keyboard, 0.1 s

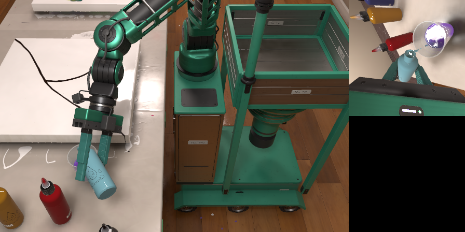R -210 736 467, -15 62 -77, 56 70 45, 49. Camera 856, 1 74 68, 100 -1 0

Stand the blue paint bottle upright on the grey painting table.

> d2 r1 w2 q2 j3 x10
